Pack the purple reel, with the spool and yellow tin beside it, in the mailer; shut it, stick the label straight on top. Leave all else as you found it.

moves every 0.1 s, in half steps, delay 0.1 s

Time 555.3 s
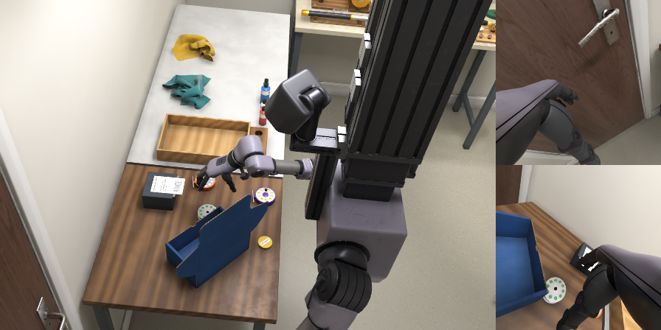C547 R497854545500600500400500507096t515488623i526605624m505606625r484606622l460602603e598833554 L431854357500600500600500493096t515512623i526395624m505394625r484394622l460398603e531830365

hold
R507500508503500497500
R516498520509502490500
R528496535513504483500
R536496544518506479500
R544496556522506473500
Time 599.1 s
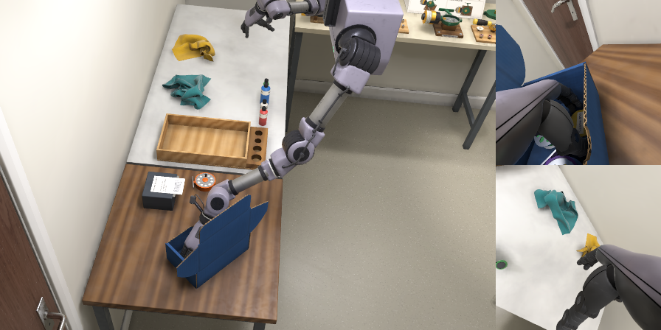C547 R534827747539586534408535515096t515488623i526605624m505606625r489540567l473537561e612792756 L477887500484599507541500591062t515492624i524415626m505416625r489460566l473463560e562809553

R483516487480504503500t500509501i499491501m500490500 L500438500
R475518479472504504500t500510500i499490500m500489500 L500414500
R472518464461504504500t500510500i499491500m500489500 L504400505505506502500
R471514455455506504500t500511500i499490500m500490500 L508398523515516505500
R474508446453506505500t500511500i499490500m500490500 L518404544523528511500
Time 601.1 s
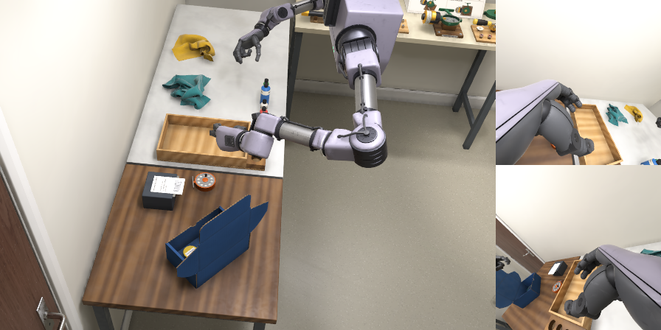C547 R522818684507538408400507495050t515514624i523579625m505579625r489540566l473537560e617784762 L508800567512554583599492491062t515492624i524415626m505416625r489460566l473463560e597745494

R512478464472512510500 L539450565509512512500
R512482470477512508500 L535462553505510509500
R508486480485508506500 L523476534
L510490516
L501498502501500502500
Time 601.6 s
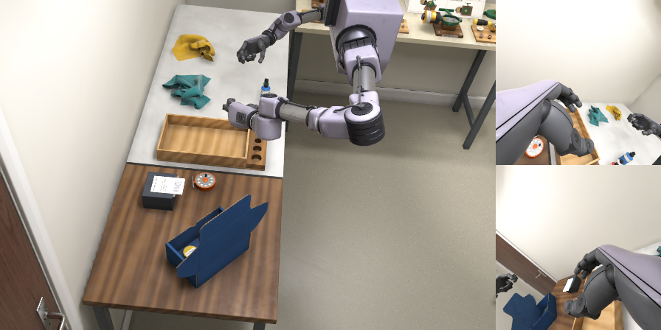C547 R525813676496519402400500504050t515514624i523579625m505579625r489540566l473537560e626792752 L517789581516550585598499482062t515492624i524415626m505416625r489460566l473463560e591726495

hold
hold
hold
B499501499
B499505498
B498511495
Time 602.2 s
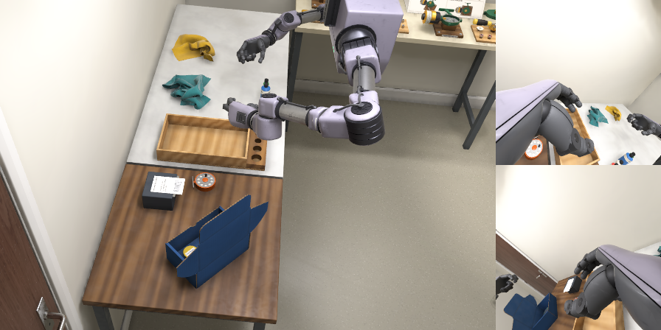C547 R525813676496519402400500504050t515514624i523579625m505579625r489540566l473537560e627792752 L517790581516550585598500482062t515492624i524415626m505416625r489460566l473463560e590726495

B498517492
B497522489
B496527487
B495532485
B494538483
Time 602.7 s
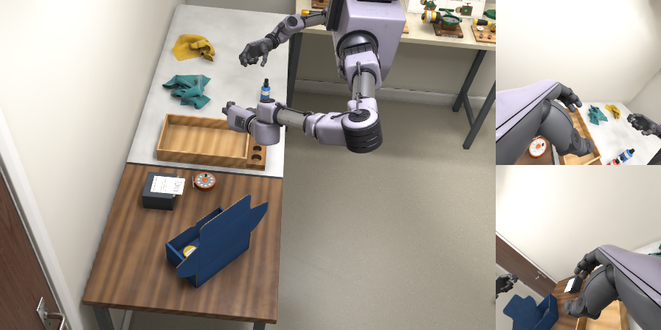C547 R527813669493519402400500507050t515514624i523579625m505579625r489540566l473537560e631792743 L517790575518550585598500479062t515492624i524415626m505416625r489460566l473463560e588726487

B494543480
B493547478
B493551476
B492556474
B492561471
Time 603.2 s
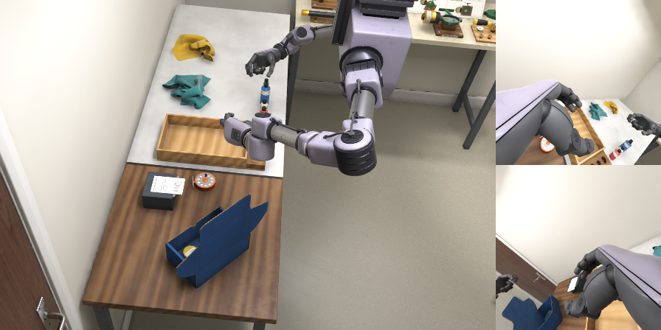C547 R533813653486519403401500514050t515514624i523579625m505579625r489540566l473537560e642792719 L516790559524550583596500472062t515492624i524415626m505416625r489460566l473463560e580726466

R499500498 B491563470
B491566469
B491568468
B491573466
B490575465
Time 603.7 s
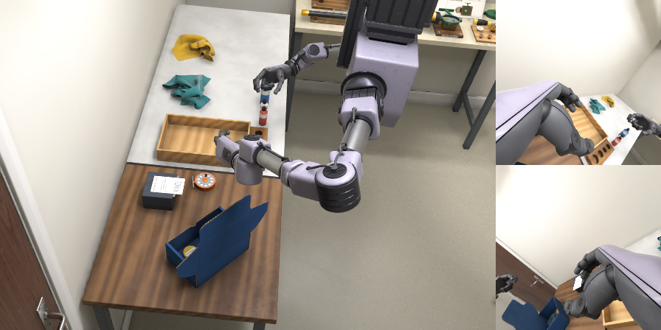C547 R539813628475519405403500525050t515514624i523579625m505579625r489540566l473537560e655792681 L512790537533550580592500461062t515492624i524415626m505416625r489460566l473463560e566726437

B490574465
B490577463
B490577463
B490577463
B490578463
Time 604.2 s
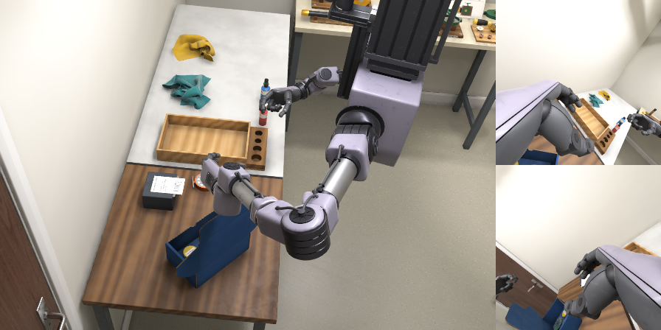C547 R543813598463519409407500537050t515514624i523579625m505579625r489540566l473537560e665792636 L504790511543550575587500450062t515492624i524415626m505416625r489460566l473463560e545726406

B490577464
B490576464
B490575465
B491575465
B491573466
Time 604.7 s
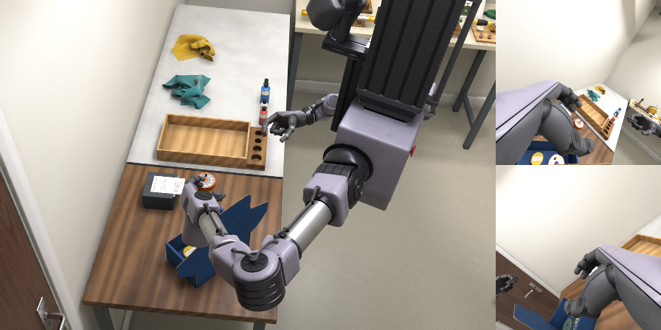C547 R543813568452519415413500549050t515514624i523579625m505579625r489540566l473537560e669792589 L493790486553550569579500439062t515492624i524415626m505416625r489460566l473463560e520726377

B491569468
B491565469
B492560471
B492557473
B492555474
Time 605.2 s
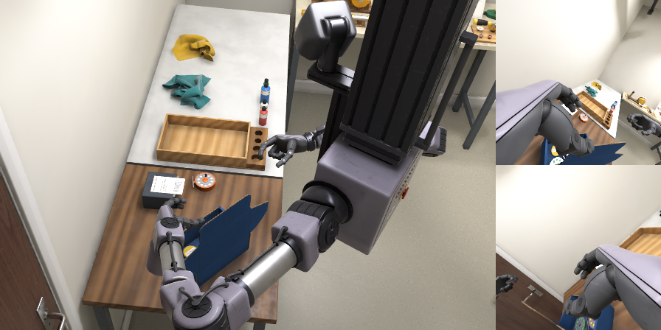C547 R540813540442519421419500559050t515514624i523579625m505579625r489540566l473537560e667792548 L480790466560550562572500430062t515492624i524415626m505416625r489460566l473463560e494726354

B493551476
B494546478
B494542480
B494537483
L501500502 B495531485
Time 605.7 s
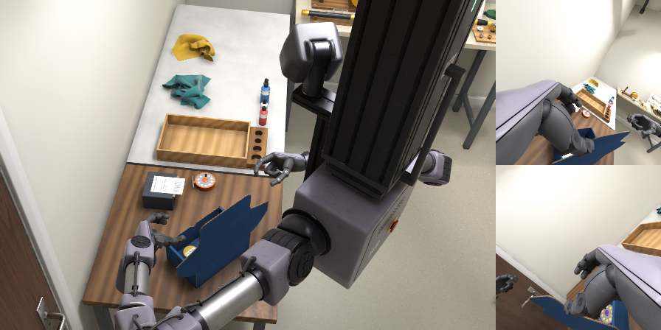C547 R535813521436519426424500566050t515514624i523579625m505579625r489540566l473537560e662792518 L470789452565550557566500425062t515492624i524415626m505416625r489460566l473463560e474726339

B496526488
B497520491
B498515493
B499509496
hold
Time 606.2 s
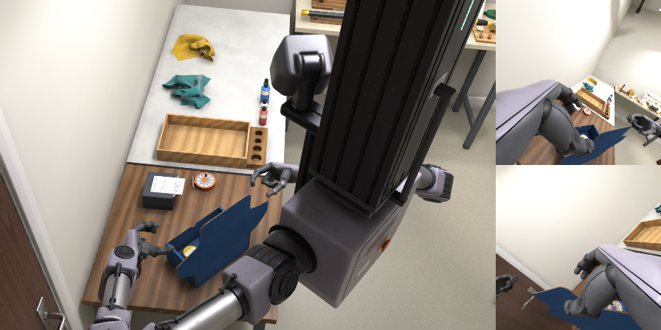C547 R532813512433519429427500569050t515514624i523579625m505579625r489540566l473537560e659792503 L464789445567550554562500422062t515492624i524415626m505416625r489460566l473463560e464726332

hold
hold
hold
R497500499
R489504498t500504500i500496500m500496500
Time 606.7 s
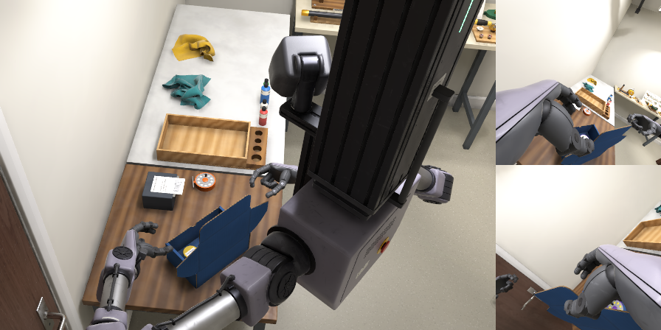C547 R532813511433519429427500569050t515514624i523579625m505579625r489540566l473537560e659792502 L464789445568550554562500422062t515492624i524415626m505416625r489460566l473463560e463726332

R476510494500502500500t500507500i499493500m500495500
R465512481t500505500i500495500m500495500
R463510469t500504500i499495500m500495500
R467508468t500504500i500496500m500495500
R475506473
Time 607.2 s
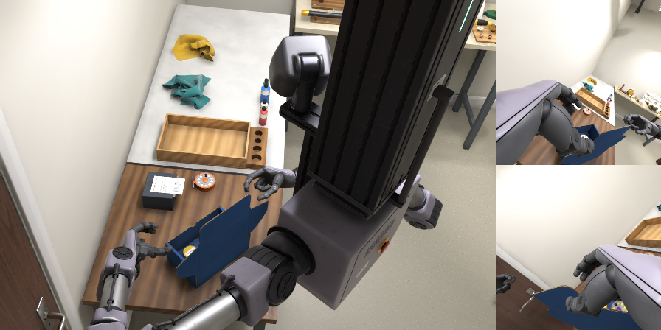C547 R526815508432519429428500569038t515520624i523573626m505573625r489540566l473537560e649806486 L464790445568550554562500422062t515492624i524415626m505416625r489460566l473463560e463726332

R486504486r500500499l500500499
Rt500508499i500495499m500496499r500500498l500500498
R500500500t500499500i500499500m500499500r500500499l500500499
Rt500499500r500500501l500500501
Rt500500501i500499500m500499500r500500501l500500501
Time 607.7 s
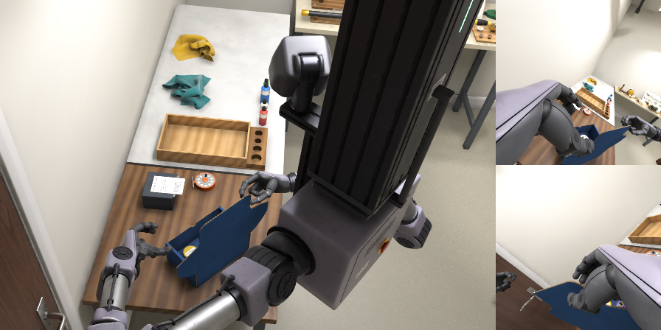C547 R522816504432519429428500569026t515527624i522567625m505568625r489540565l473537558e642812476 L464790445568550554562500422062t515492624i524415626m505416625r489460566l473463560e463726332

Rt500504500i500495500m500495500
Rt500505500
Rt500506500i500495500m500495500
Ri500495500m500495500
Rt500504500i500495500m500495500
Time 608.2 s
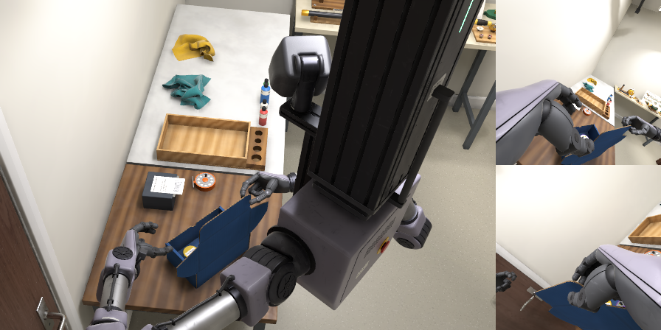C547 R522816504432519429428500569019t515529624i522563625m505563625r489540566l473537559e642812476 L464789445568550554562500422062t515492624i524415626m505416625r489460566l473463560e463726332

Rt500505500i500495500m500495500
Rt500505500i500495500m500495500
Rt500505500i500495500m500495500
Rt500505500i499495500m500495500
Rt500505500i500495500m500495500
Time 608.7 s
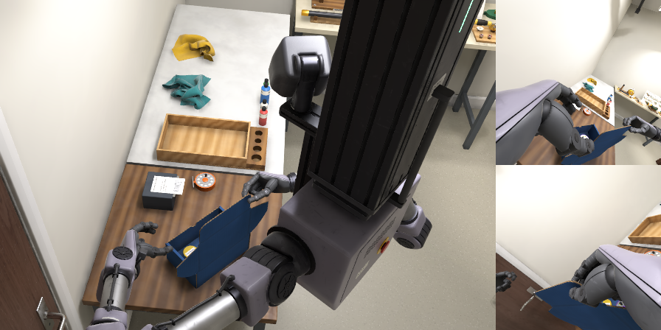C547 R522816504432519429428500569004t515537625i521555626m505555625r489540566l473537559e642812476 L464789445568550554562500422062t515492624i524415626m505416625r489460566l473463560e463726332

Rt500502499i500498499m500499499
Rt501512495i500494497m500495497r500500499l500500499
Rt503523490i499490495m500490494r500500497l500500497
Rt504530486i499486494m500487493
Rt504528487r500500497l500500497
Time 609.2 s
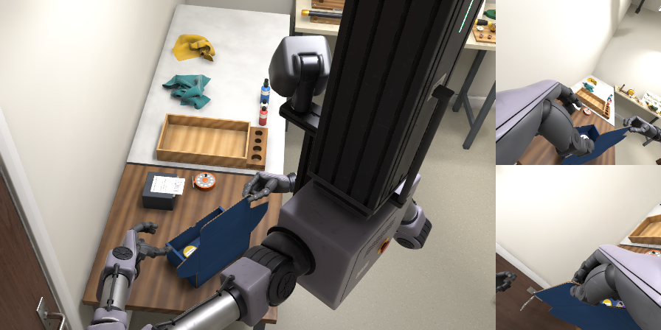C547 R522816504432519429428500569000t515540624i521553625m505553625r489540565l473537558e642812476 L464789445568550554562500422062t515492624i524415626m505416625r489460566l473463560e463726332

Ri499485494m500487493r500500497l500500498
Ri499485493r500500497l500500498
Rm500487492r500500497l500500498
hold
Rr500501497l500501498
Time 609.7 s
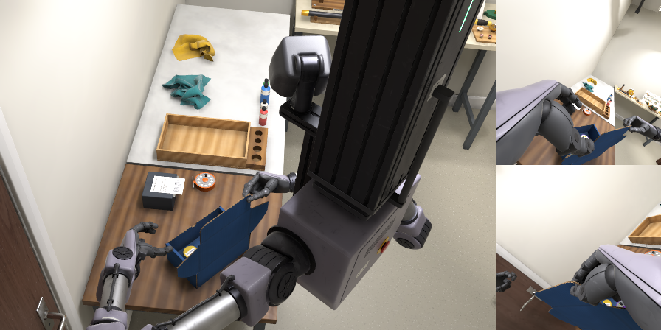C547 R522816504432519429428500569000t515540624i521552625m505552625r489540560l473537554e642812476 L464789445568550554562500422062t515492624i524415626m505416625r489460566l473463560e463726332

hold
hold
Rm500487493r500501499l500501499
hold
hold
Rr500501499l500501499
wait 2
R496502506490498491500
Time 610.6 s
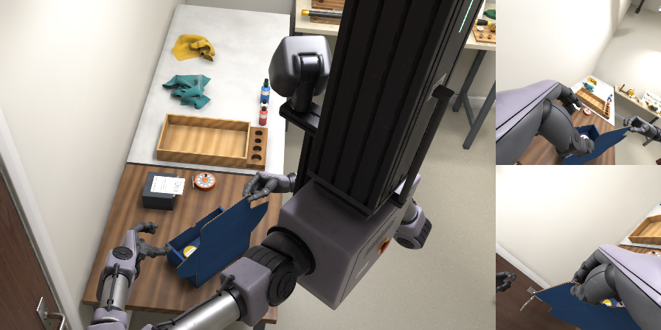C547 R522816504432519429428500569000t515540624i521552625m505552625r488542556l472540551e642812476 L464789445568550554562500422062t515492624i524415626m505416625r489460566l473463560e463726332

R493502509483498483500
R490504512479496478500
R489504510476496477500
R490506512476496477500
R491506510476496477500
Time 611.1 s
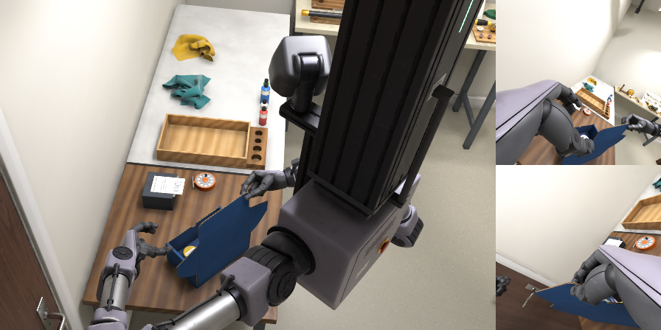C547 R520816506437518425428522566000t515540624i521551625m505553625r488543556l472540551e637814479 L464789445568550554562500422062t515492624i524415626m505416625r489460566l473463560e463726332

R490508512476494477500t505528486i499488494
R488510513476494477500
R487512516477494479500
R487514516475496477500
R487516516475496477500
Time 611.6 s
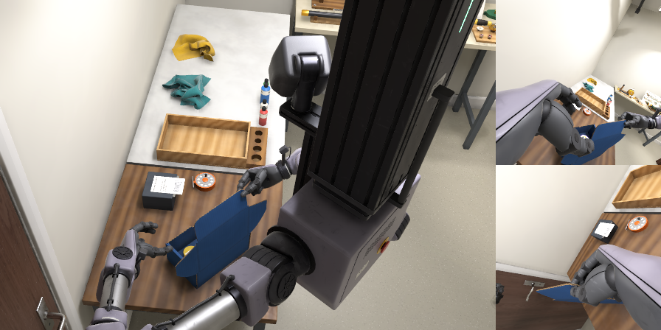C547 R517817509443513419432548555000t514539624i521550624m505553625r488543556l472540551e629816486 L464789445568550554562500422062t515492624i524415626m505416625r489460566l473463560e463726332

R487518516474494476500i499490496m500486492
R485522518471492474500
R484526519469492475500
R482528520467492474500
R482530520466492472500
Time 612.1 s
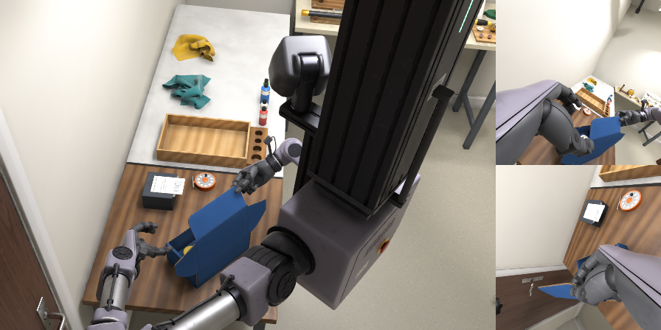C547 R512820514449503414442572537000t515538624i521550624m505552624r488543556l472540551e618818495 L464790445568550554562500422062t515492624i524415626m505416625r489460566l473463560e463726332

R480534522464492473500
R482540520461492474500
R485544516458492473500t505530486m500489494
R488548515458492473500
R493550509459492475500
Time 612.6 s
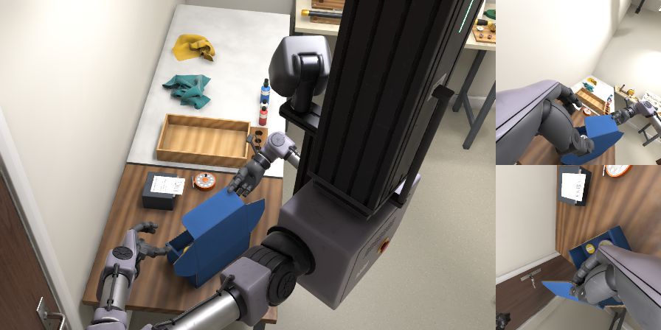C547 R507828519453484413460592505000t516538624i521551625m505550624r488543556l472540551e604818502 L464789445568550554562500422062t515492624i524415626m505416625r489460566l473463560e463726332

R497552503458494477500
R502552499458496477500i499488494m500492495
R508550493458496479500
R514548486457498482500t502531486i499487494m500494497
R518542480462498484500
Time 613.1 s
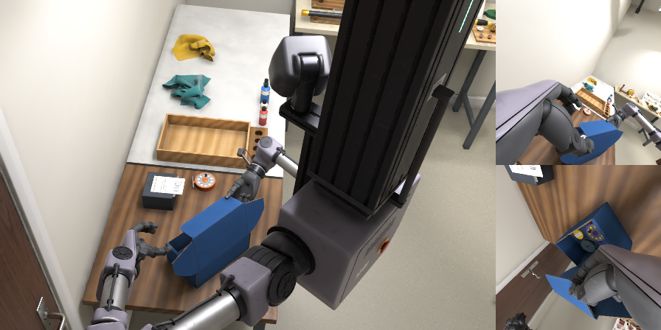C547 R507839519452462421479593468000t518538625i521552625m505547622r488543556l472540551e593816506 L464789445568550554562500422062t515492624i524415626m505416625r489460566l473463560e463726332

R514530486475500490500t501531485i499486494m500497498
R506514493
R502504499498500501500t499531485m500501500
hold
hold
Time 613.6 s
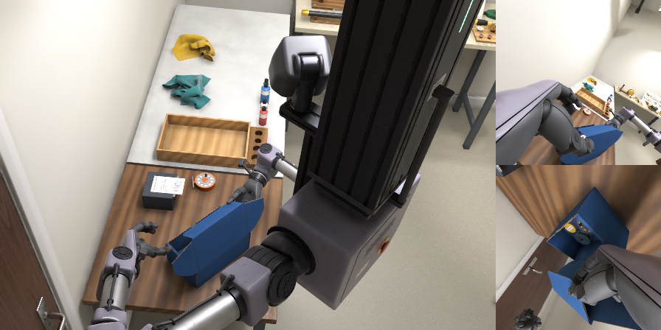C547 R509843517449454427485588455000t518538625i521553625m505546621r488543556l472540551e592816506 L464789445568550554562500422062t515492624i524415626m505416625r489460566l473463560e463726332

R499486503517500511500t500527488i499488495m500495497 L502514499t500499500i500501500m500501500
R496468506535502519500t499512496i500495498m500498499 L503524501t500496500i500504500m500505500
R498458505543502525500t500499500i500501500m500501500 L506534504t500492500i499507500m500508500
R501454502544502526500 L505538507t500490500i499510500m500510500
R506454500541504525500i500502500m500501500 L505546509t500489500i499510500m500505500
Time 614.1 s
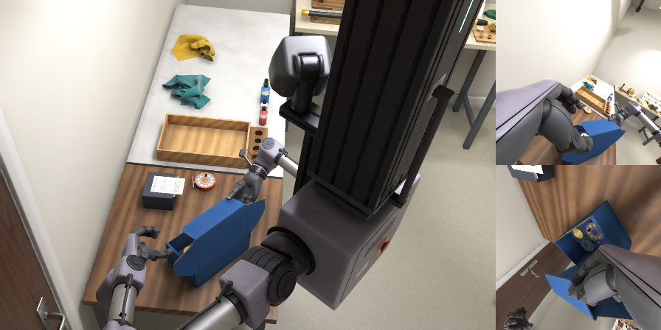C547 R508837518454467418474594476000t519535625i521553625m505547621r488543556l472540551e595817505 L464795445568550554562500422050t515486625i523421626m505422626r489460566l473463560e465736329

R510452498541506525500t500500499m500501500 L503556508t500497500i500505500m500505500
R518458502539506524500t500499499i500503500m500503500 L503566508t500497500i500504500m500504500
R522464509534504524500t499495499i501506500m500509501r500499502l500499502 L501572508t500499500m500501500
R528474519526504518500t498492499i501509500m500515502r500499505l500499504 L503576509t501492499i500506499m500504499r500500499l500500499
R527482526517504513500t497491500i501511501m500516503r500498507l501498505 L502576510t500498500i500501500m500501500r500500501l500499500
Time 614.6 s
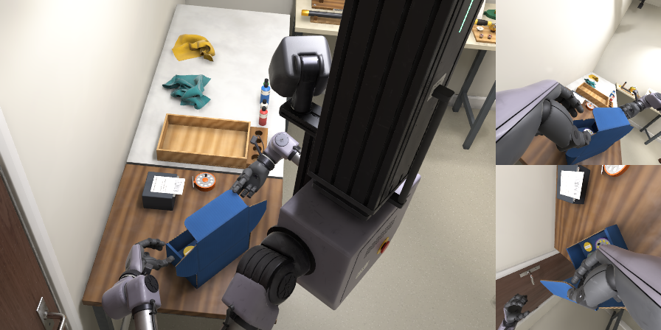C547 R513828519455487412455589510010t518532624i521559625m505554622r488542557l472539552e607817503 L465811447568550554562500422035t515479625i523430626m505428625r489460566l473463560e484780328

R525490533512502508500t498492500i501510500m500513502r500498506l500499505 L502576510500502500500t500499500i500499500r500500501l500499500
R523498534508502505500t499496500r500499505l500499504 L504572511l500500501
R522504524512502508500t499498500i500503500l500500503 L502566510l500501500
R525508510520500514500t499500500 L503562508
R530510502530500519500m500501500r500500501 L503554508
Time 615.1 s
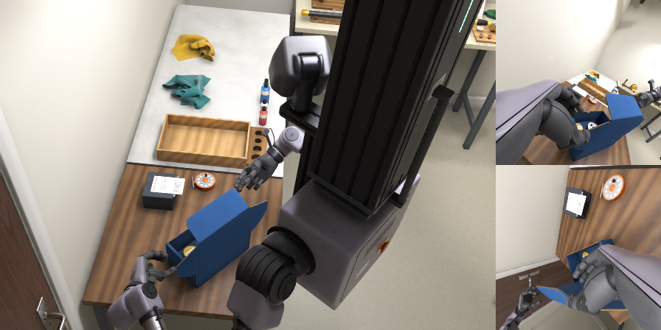C547 R519827526454494411448583521032t515523624i523570625m505570625r489540565l473538559e618813509 L466829450569550553562500421032t515476624i523430625m505430625r489460566l473462560e499802340

R537512501538500522500 L503546508
R543512501543498525500 L502536506
R549512501546496526500 L501528504
R556512501548496525500 L501518502
R558512500548496525500
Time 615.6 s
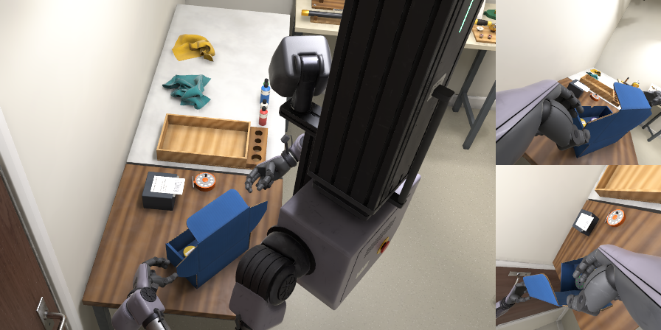C547 R530830526455517412432557546032t515523624i523570625m505570625r489540566l473538559e635807509 L467839451569550553561500421032t515476624i523430625m505430625r489460566l473463559e505809348

R560516501548498527500
R556522503548500527500
R542526499545502524500
R525526493542502521500
R511522490537502518500
